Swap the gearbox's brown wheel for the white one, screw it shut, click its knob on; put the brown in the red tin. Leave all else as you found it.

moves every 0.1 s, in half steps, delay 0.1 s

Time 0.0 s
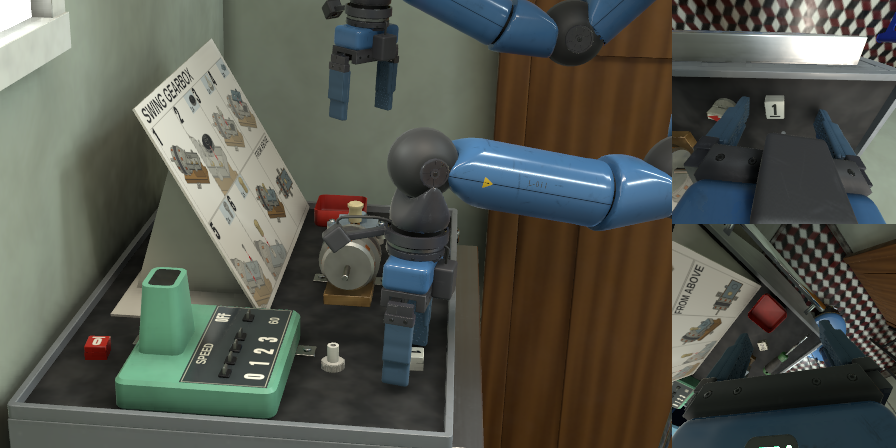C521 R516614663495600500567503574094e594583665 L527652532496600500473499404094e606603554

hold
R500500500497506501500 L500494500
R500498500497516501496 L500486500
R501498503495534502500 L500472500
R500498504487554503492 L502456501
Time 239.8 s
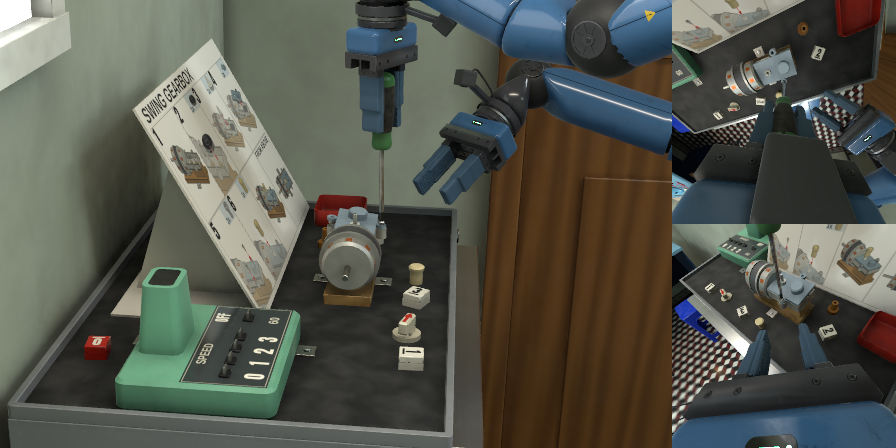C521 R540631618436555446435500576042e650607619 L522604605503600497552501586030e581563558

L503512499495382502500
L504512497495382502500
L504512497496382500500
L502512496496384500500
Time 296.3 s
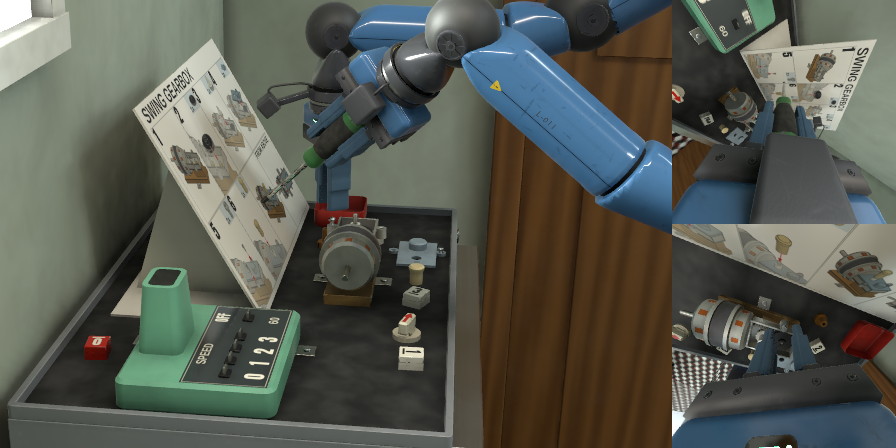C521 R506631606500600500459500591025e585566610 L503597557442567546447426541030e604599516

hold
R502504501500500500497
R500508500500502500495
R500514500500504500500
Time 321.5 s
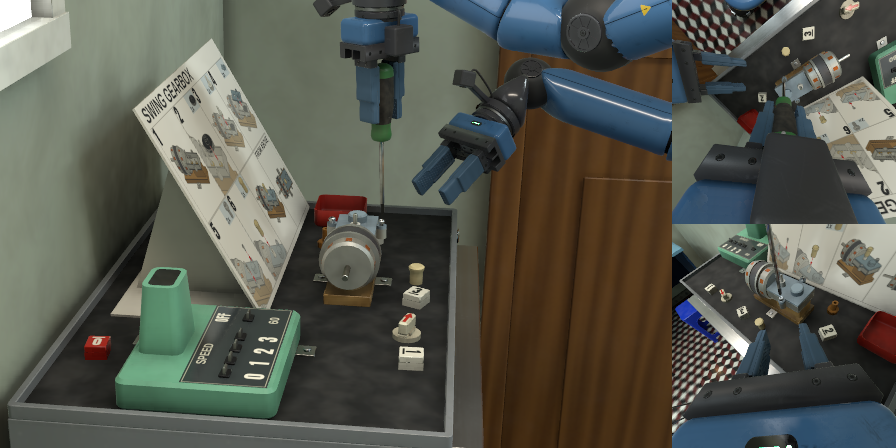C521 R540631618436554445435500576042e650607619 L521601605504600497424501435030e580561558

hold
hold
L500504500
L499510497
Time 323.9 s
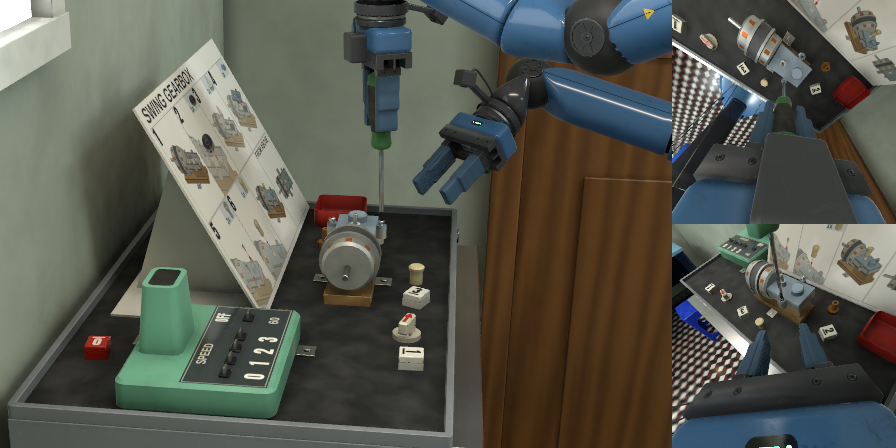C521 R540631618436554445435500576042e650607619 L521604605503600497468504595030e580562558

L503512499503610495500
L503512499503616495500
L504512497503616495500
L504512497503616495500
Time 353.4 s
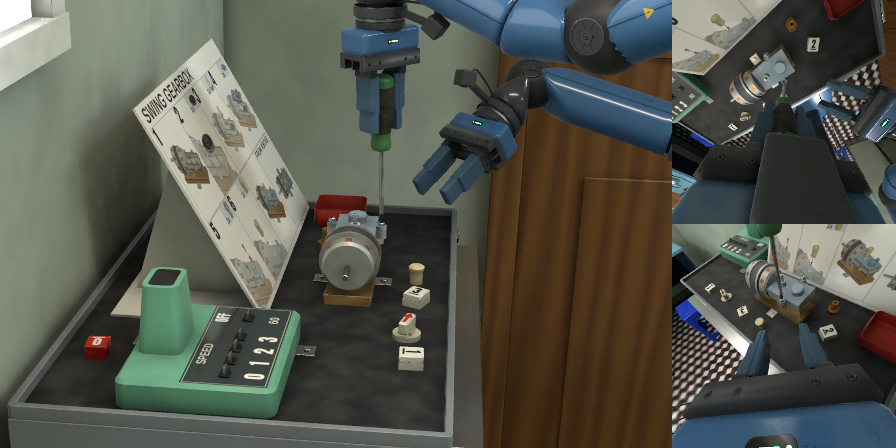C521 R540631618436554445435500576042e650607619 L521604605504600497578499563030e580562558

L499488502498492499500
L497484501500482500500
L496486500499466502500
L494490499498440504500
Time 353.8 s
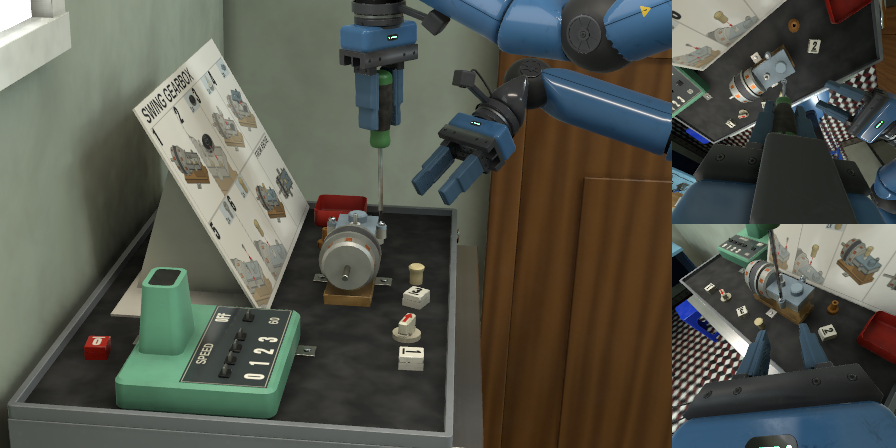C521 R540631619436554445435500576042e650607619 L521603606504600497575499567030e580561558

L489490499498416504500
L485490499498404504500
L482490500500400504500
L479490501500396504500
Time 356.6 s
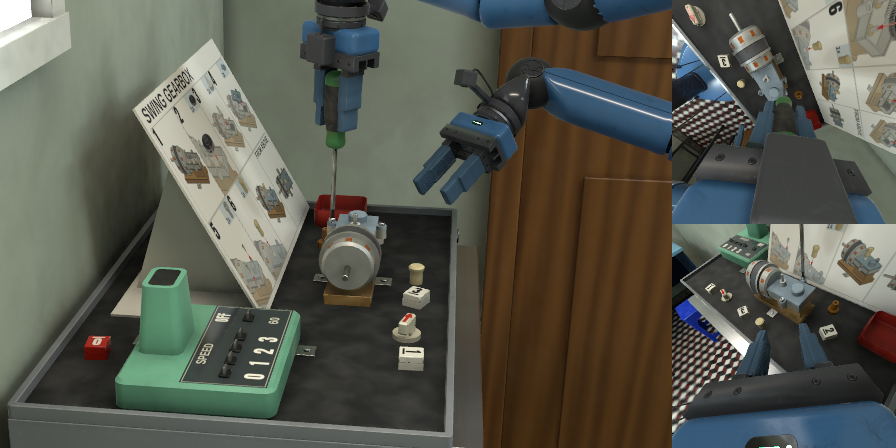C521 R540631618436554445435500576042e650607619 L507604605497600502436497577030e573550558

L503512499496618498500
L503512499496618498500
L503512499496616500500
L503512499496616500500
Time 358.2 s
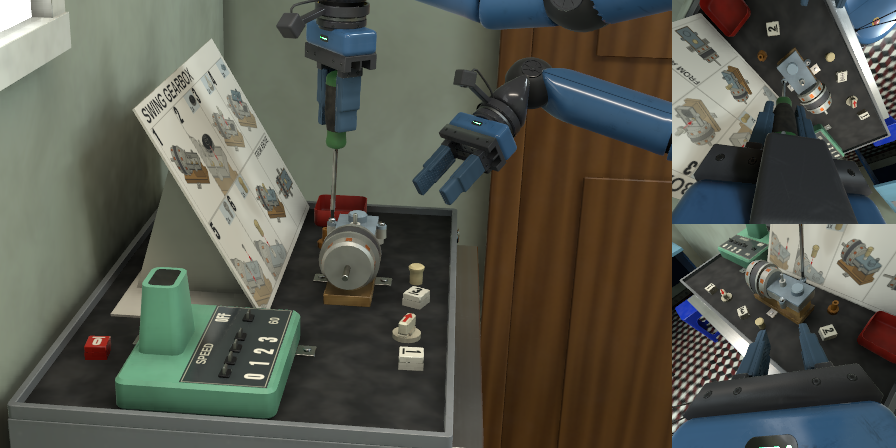C521 R540631618436554445435500576042e650607619 L507604606498600502555503416030e573550558

hold
L500498500499498497500
L499490502499492497500
L499488502501478498500
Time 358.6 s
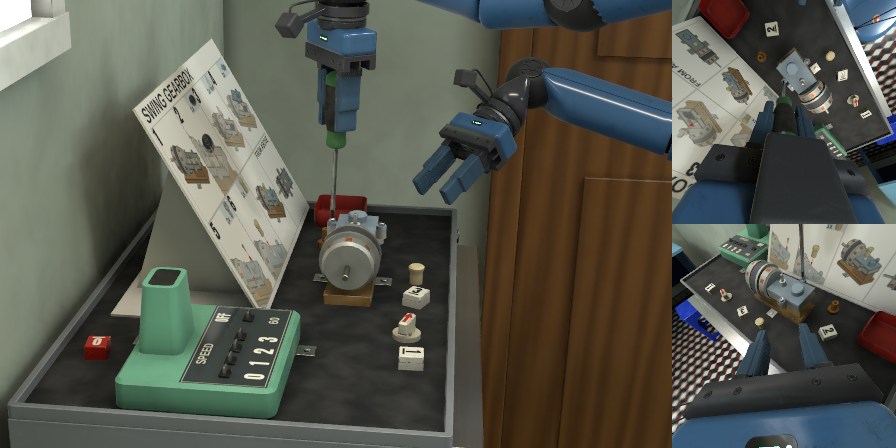C521 R540631618436554445435500576042e650607619 L507604606498600502553503415030e573550558

L502492501500462500500
L502496501500434500500
L502496501503408499500
L500498500503392499500
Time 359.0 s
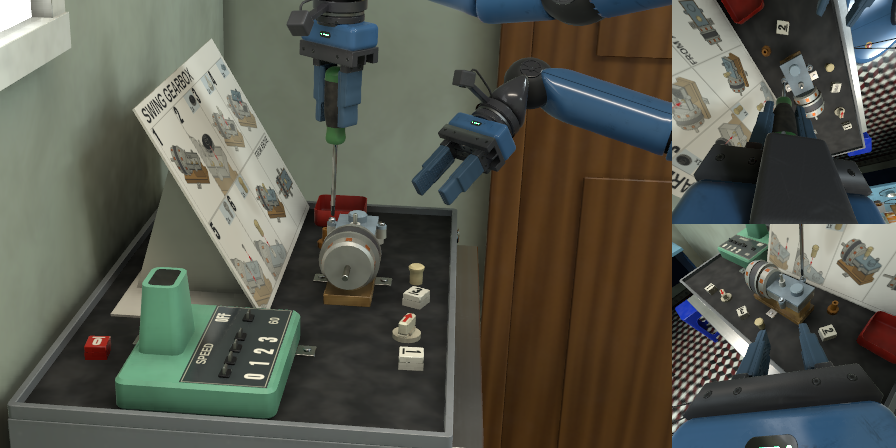C521 R540631619436554445435500576042e650607619 L507602606499600501572502430030e572548559

L498500499501386498500
L497500501503386499500
L500498500503386499500
L500498500501384498500
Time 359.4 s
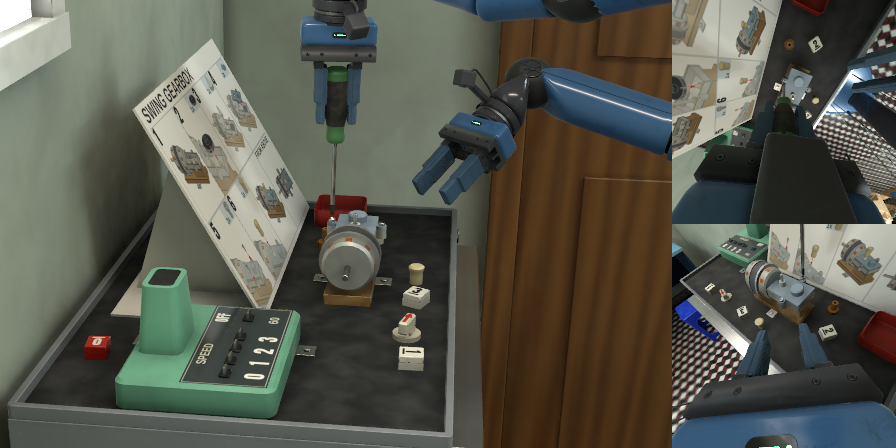C521 R540631619436554445435500576042e650607619 L506602606498600502599502517030e572548558

L500498500501384498500
L500498500503384499500
L501500498503384499500
L501500498503386499500
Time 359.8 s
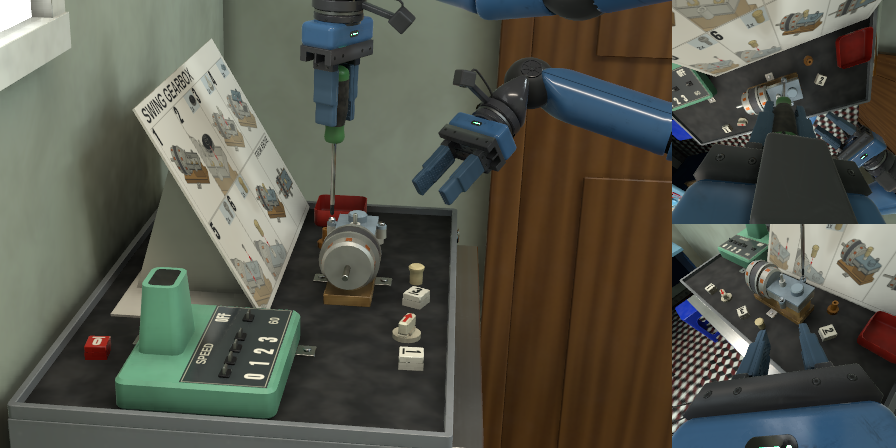C521 R540631619436554445435500576042e650607619 L506602606498600501548500587030e572547559

L501500498503386499500
L501498498503386499500
L500498500503384499500
L500498500503384499500
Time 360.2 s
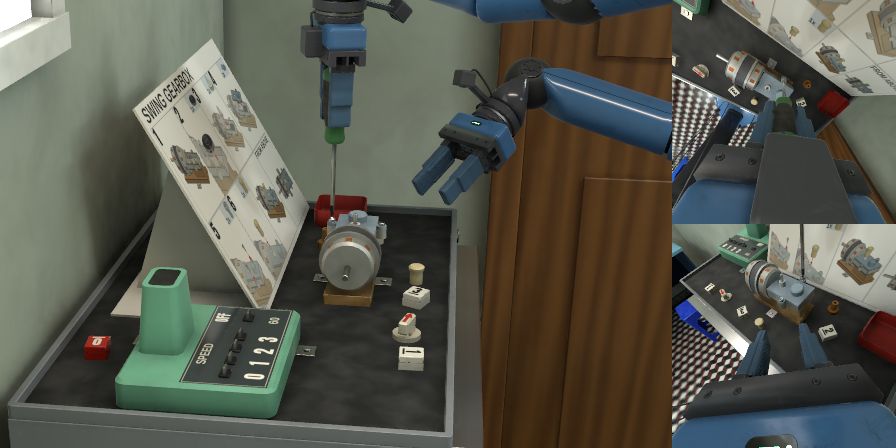C521 R540631618436554445435500576042e650607619 L506602606498600501463498593030e572548558

L501498498503384499500
L501500498503384499500
L501500498503386499500
L501498498503386499500
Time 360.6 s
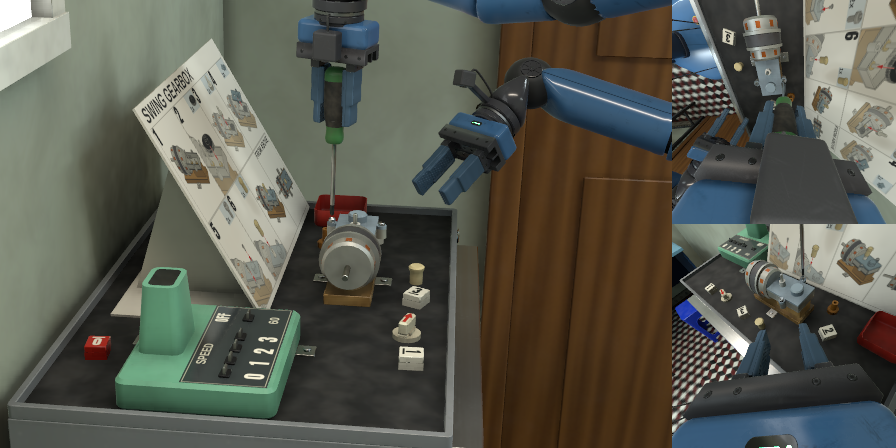C521 R540631619436554445435500576042e650607619 L506602606498600501404498529030e572549558

L500498500501386498500
L502500501501398498500
L502502501503418499500
L503508499503454499500
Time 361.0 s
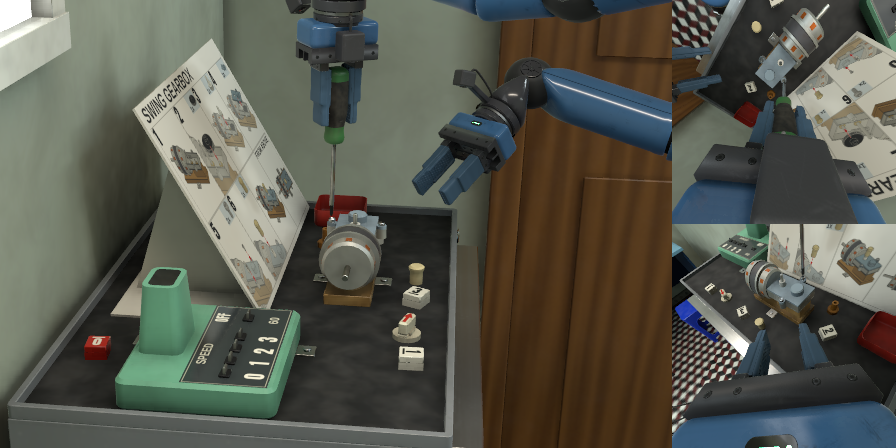C521 R540631618436554445435500576042e650607619 L506602606498600501415499448030e572548558

L504510497500490500500
L504510497499518502500
L504510497499544502500
L503510499498572499500
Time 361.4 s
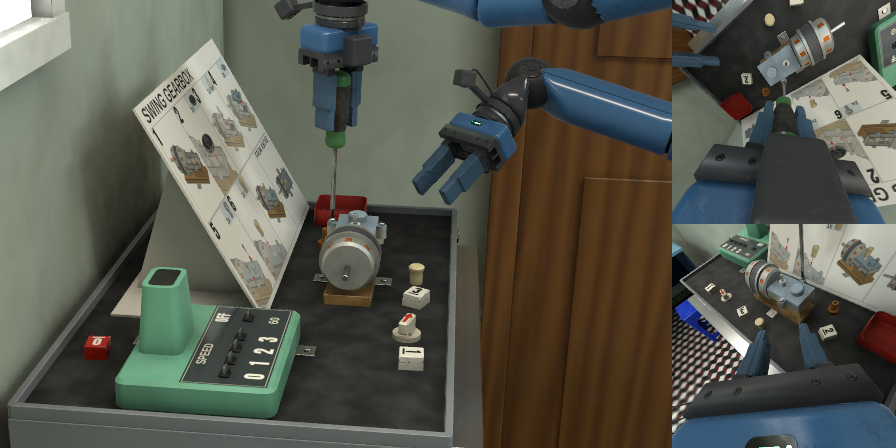C521 R540631618436554445435500576042e650607619 L507604605498600501423499436030e573550558

L501512498496596498500
L501512498496610498500
L501512498496616498500
L503512499496616500500
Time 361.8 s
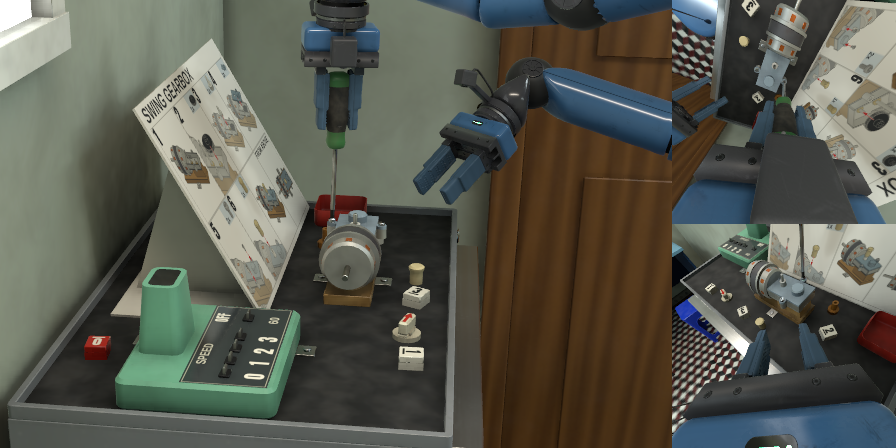C521 R540631618436554445435500576042e650607619 L507604605497600501400497499030e573550558

L503512499497616501500
L503512499496618498500
L501512498496618498500
L503512499496616498500
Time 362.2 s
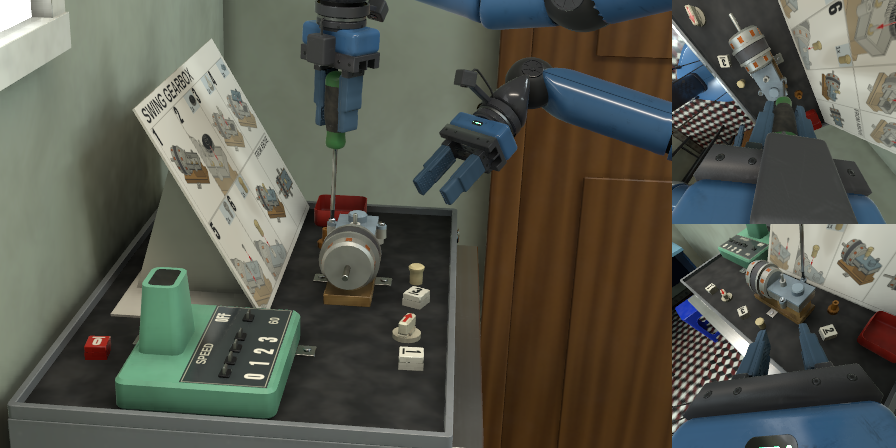C521 R540631618436554445435500576042e650607619 L507604606497600501436497577030e573550558

L503512499496616498500
L503512499496618500500
L503512499496618498500
L503512499496618498500
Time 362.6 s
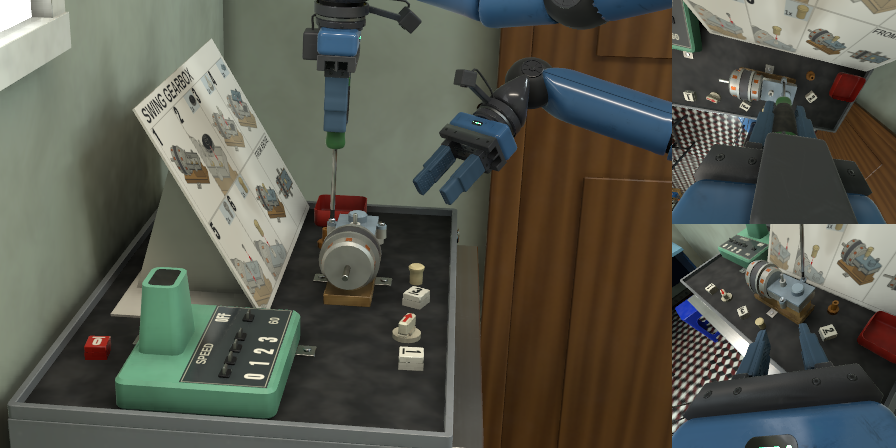C521 R540631618436554445435500576042e650607619 L507604606497600501519499598030e573550558

L504512497498618499500
L505512498497618501500
L504512500496618500500
L503512499496616500500
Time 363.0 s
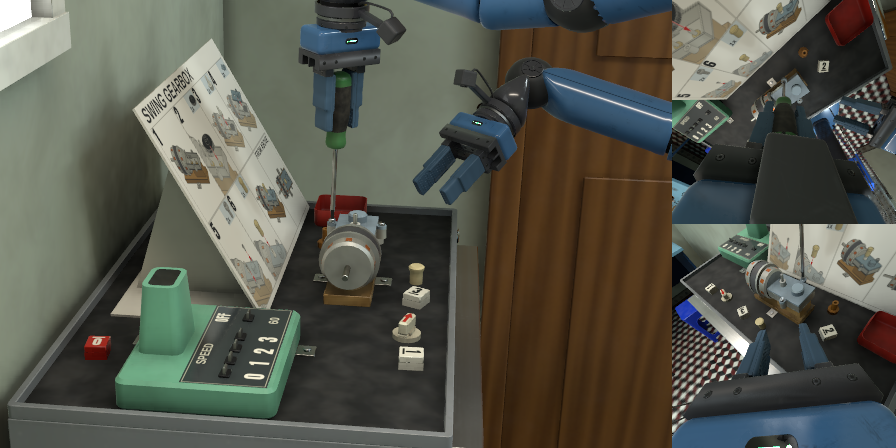C521 R540631618436554445435500576042e650607619 L507604606497600502589502546030e573551558

L504512497496616498500
L504512497496618498500
L504512497496616498500
L501510498496602498500
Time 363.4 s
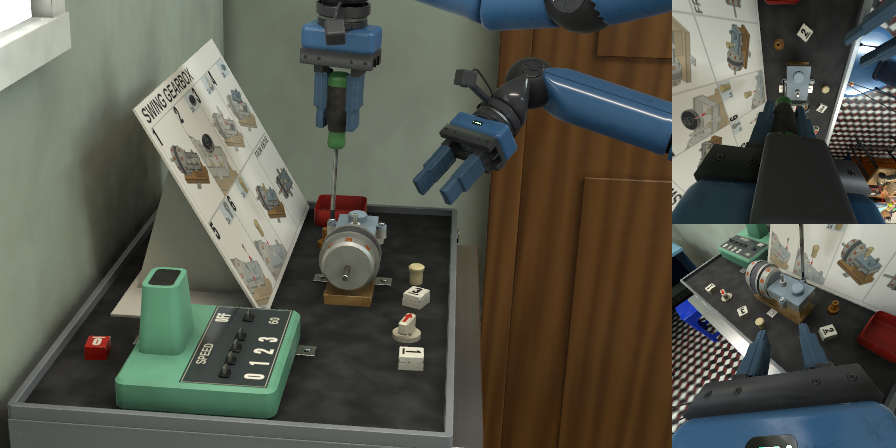C521 R540631618436554445435500576042e650607619 L507604606497600502596503471030e573551558

L501508498498584499500
L501506498498550499500
hold
hold
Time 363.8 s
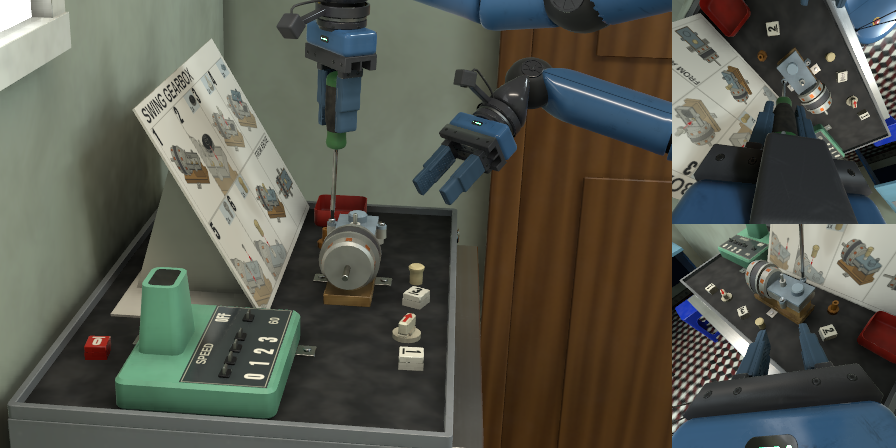C521 R540631618436554445435500576042e650607619 L507604606497600502555503416030e573550558

hold
L500498500501498498500
L499490502501492498500
L499488502501478498500
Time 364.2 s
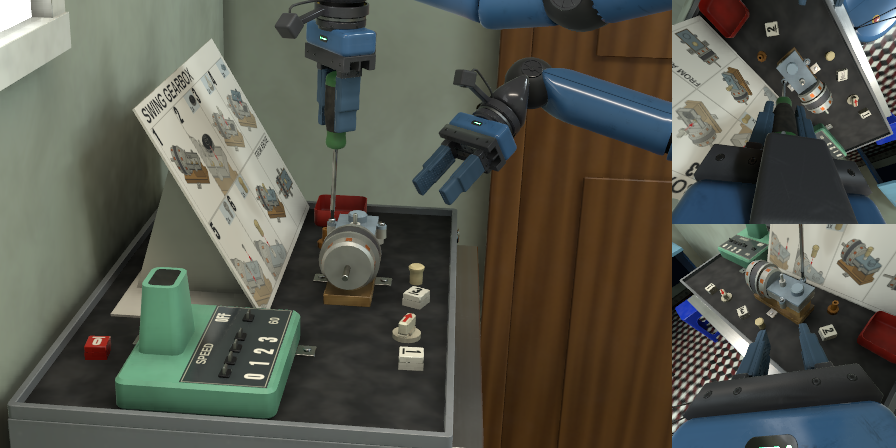C521 R540631618436554445435500576042e650607619 L507604606498600502554502416030e573550558

L500492500500462500500
L502496501500434500500
L502498501501406498500
L500498500503392499500
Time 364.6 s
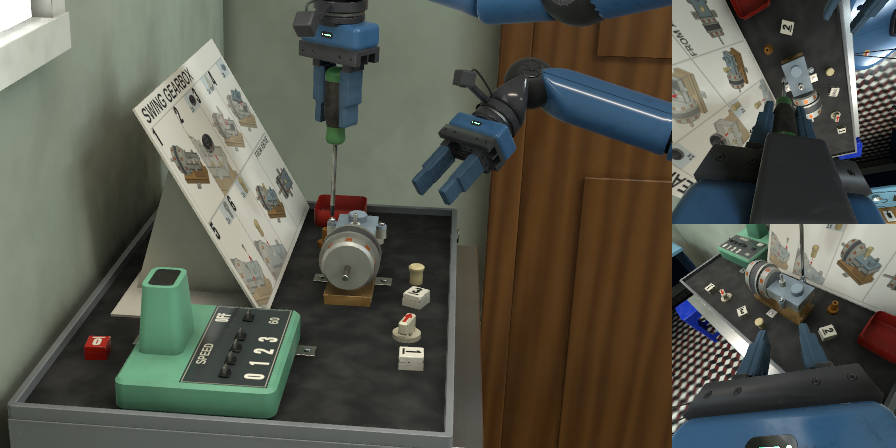C521 R540631619436554445435500576042e650607619 L507602606498600501583502444030e573549558

L498498499503386499500
L500500500503386499500
L499498502503386499500
L500500500501386498500
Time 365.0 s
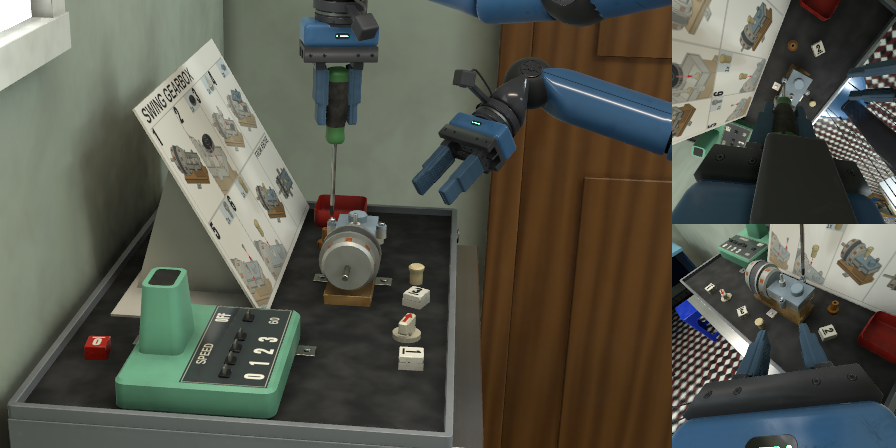C521 R540631618436554445435500576042e650607619 L507603606498600501596501528030e572549558

L500498500501384498500
L500498500503384499500
L500498500503386499500
L501500498503386499500
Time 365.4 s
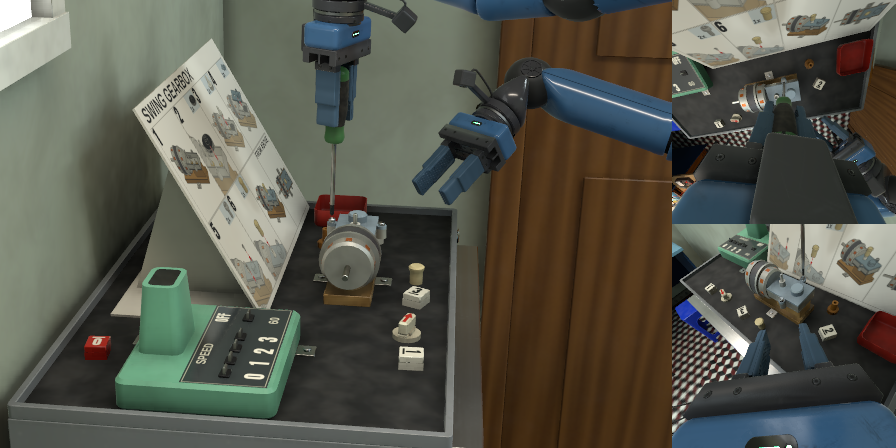C521 R540631619436554445435500576042e650607619 L506602606498600501539500592030e572547559

L499498497503384499500
L499500497503384499500
L501498498503384499500
L503498499503386499500
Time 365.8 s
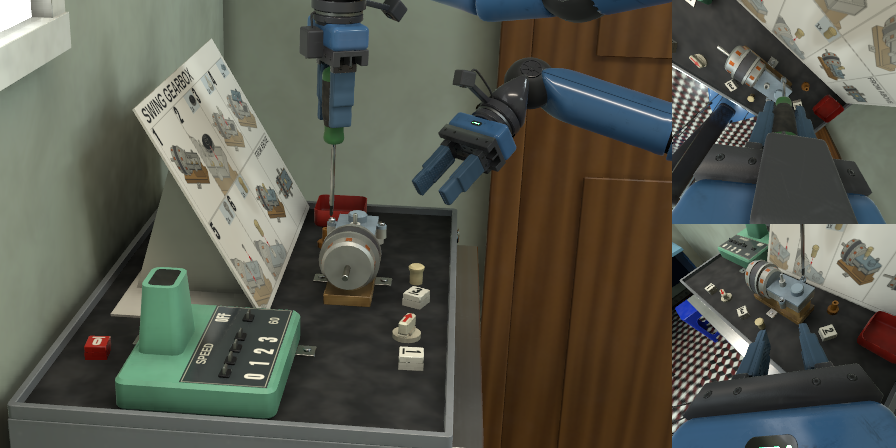C521 R540631618436554445435500576042e650607619 L506602606498600501463498593030e572548559

L501498498503386499500
L500500500503384499500
L500500500503384499500
L503498499503384499500
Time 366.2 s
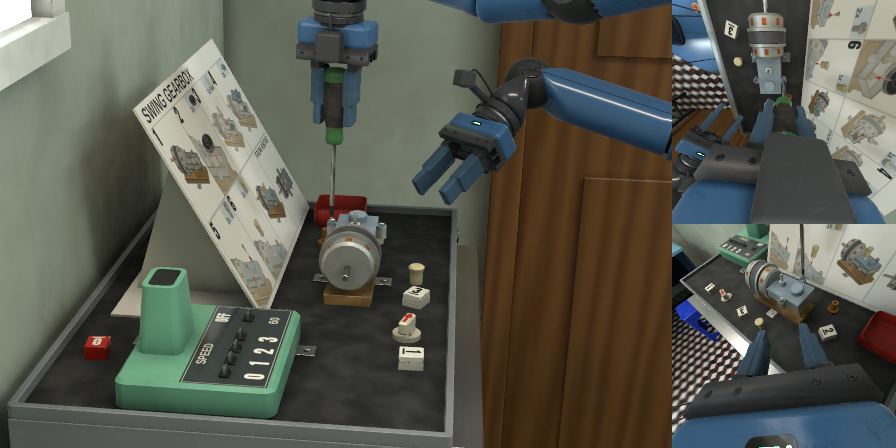C521 R540631619436554445435500576042e650607619 L506603606498600501404498529030e572548558

L503498499501388498500
L502500501501400498500
L502502501503418499500
L503508499502454501500
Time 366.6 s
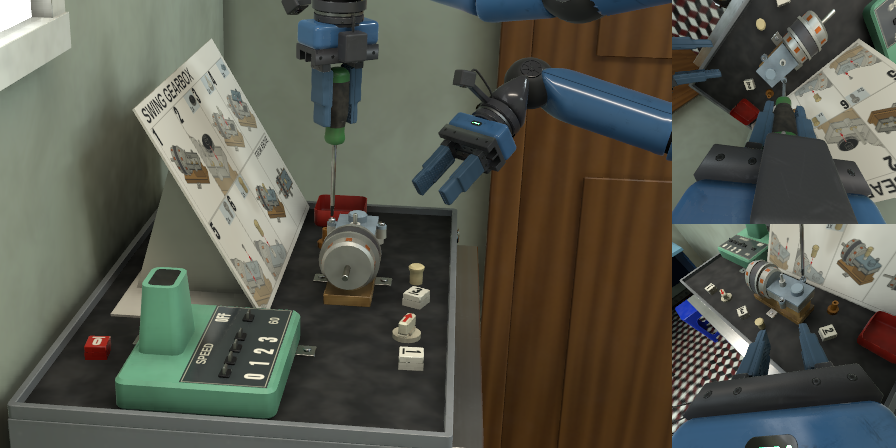C521 R540631619436554445435500576042e650607619 L506603606499600501419499442030e572548558

L502512496500488500500
L504510497500518500500
L504510497500544500500
L503512499498572499500
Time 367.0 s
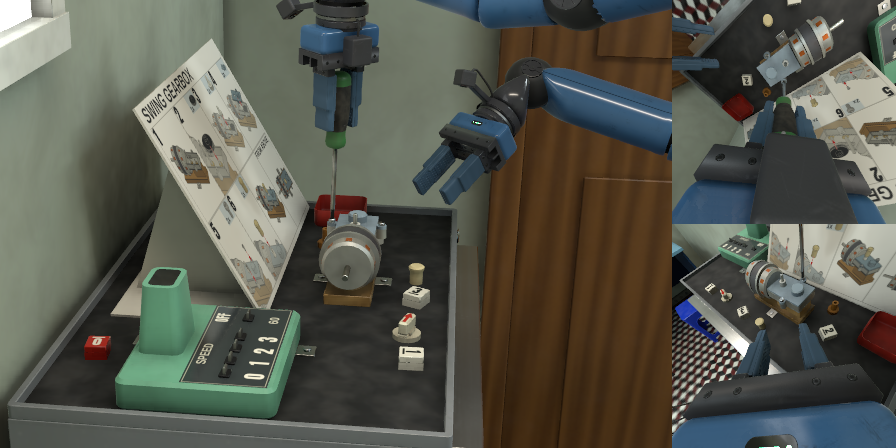C521 R540631618436554445435500576042e650607619 L507604605498600502420499440030e573550558

L501512498496596500500
L501512498496610500500
L501512498496616498500
L501512498496616498500
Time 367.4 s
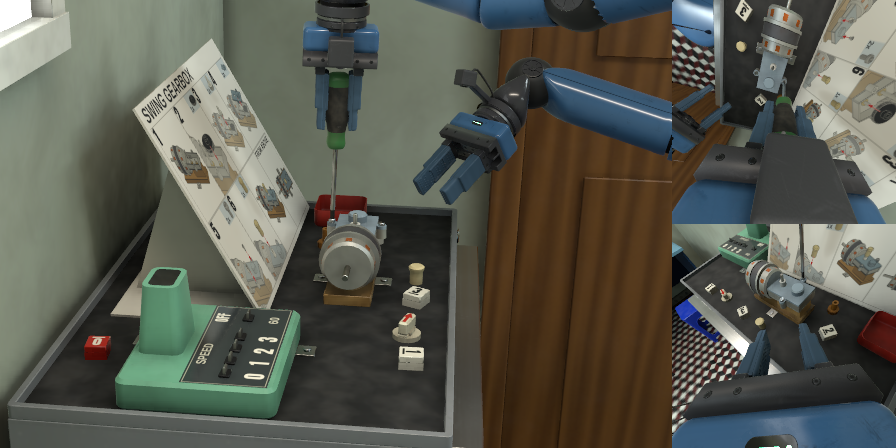C521 R540631618436554445435500576042e650607619 L507604605497600501400497509030e573550558

L503512499496618498500
L503512499496618500500
L503512499497618501500
L503512499496618498500
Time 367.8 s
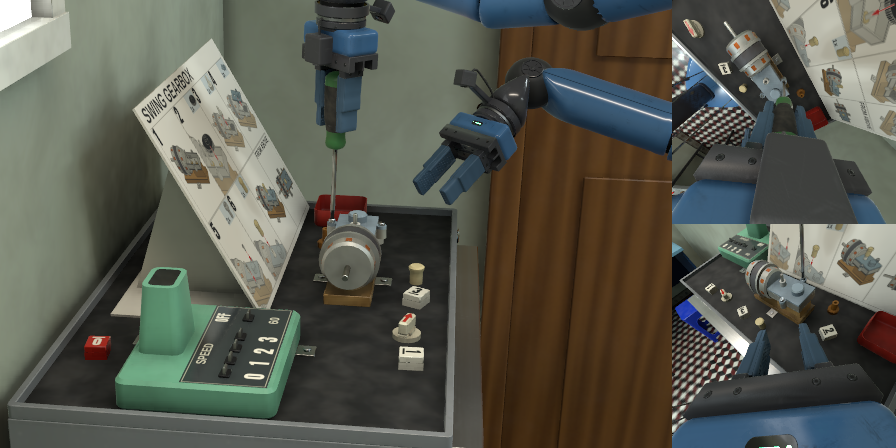C521 R540631618436554445435500576042e650607619 L507604606497600501445497583030e573550558

L503512499496618498500
L503512499496616498500
L503512499496616498500
L503512499496618498500
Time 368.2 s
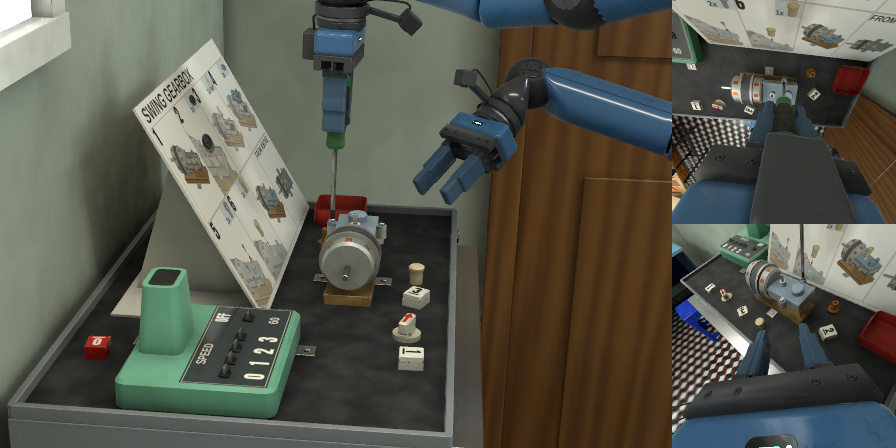C521 R540631618436554445435500576042e650607619 L507604606497600501530499595030e573550558

L503512499496618498500
L505512498498618499500
L505512498498616499500
L504512497496618498500
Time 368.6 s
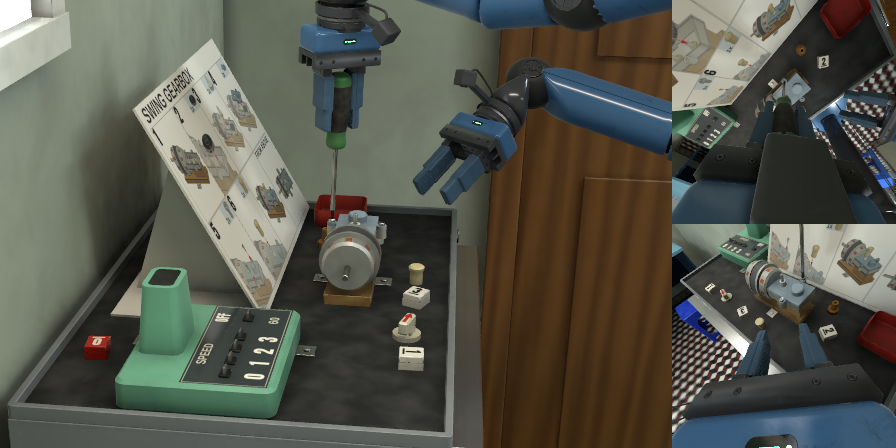C521 R540631618436554445435500576042e650607619 L507604606497600502588502547030e573550558

L504512497496618500500
L504512497496618500500
L504512497496614498500
L501510498496602498500
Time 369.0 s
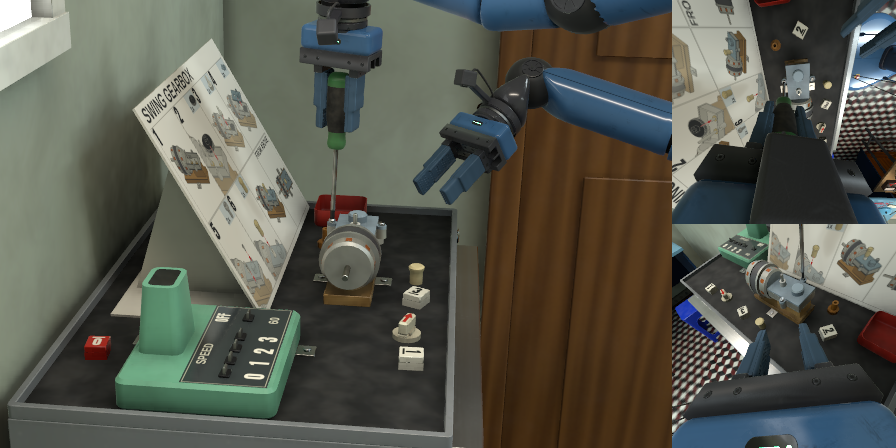C521 R540631618436554445435500576042e650607619 L507604606497600502587503451030e573551558

L501508498496584498500
L501506498498550499500
hold
hold
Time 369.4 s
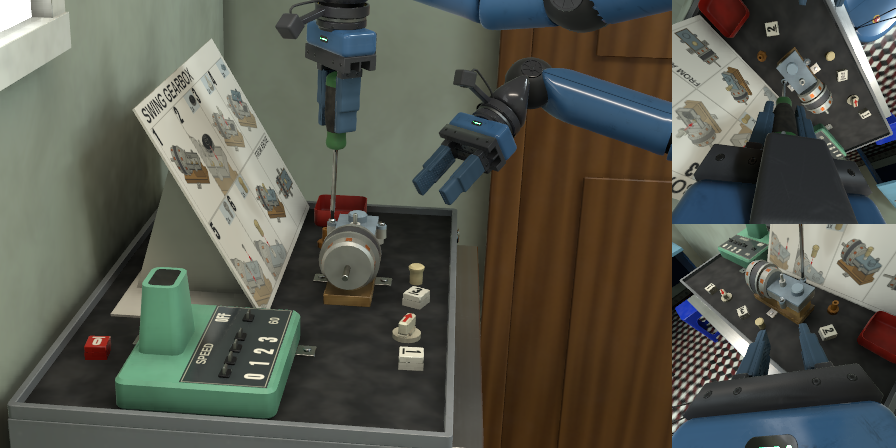C521 R540631618436554445435500576042e650607619 L507604606498600501553502415030e573550558

hold
L500498500499498497500
L499490502499492497500
L499488502501478498500
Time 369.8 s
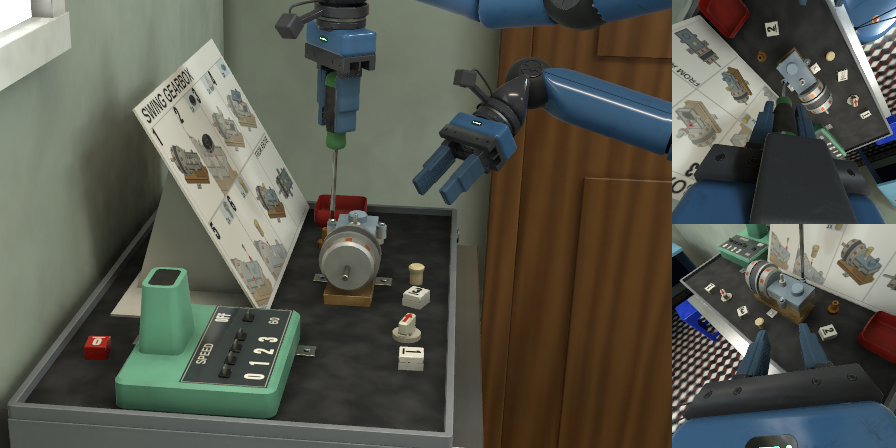C521 R540631618436554445435500576042e650607619 L507604606498600501554502416030e573550558

L500492500500462500500
L501496498500434500500
L502496501503406499500
L502498501503392499500
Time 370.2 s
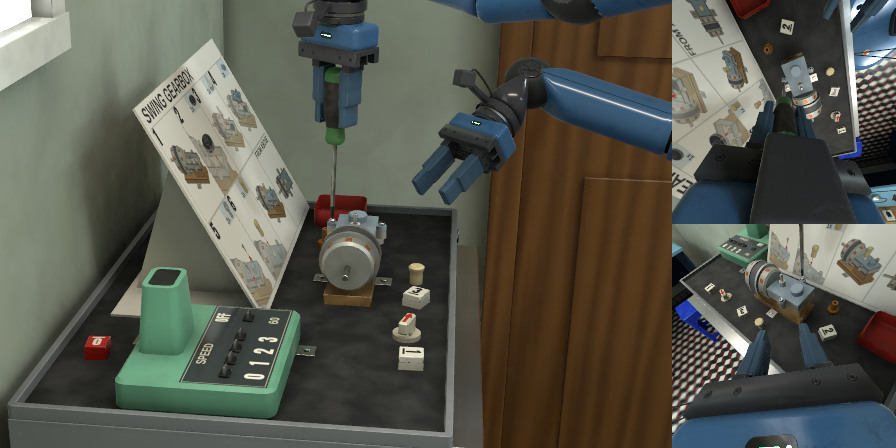C521 R540631619436554445435500576042e650607619 L507603606498600501583502444030e572548559

L500500500503388499500
L499500502503386499500
L499500502503384499500
L500498500501384498500
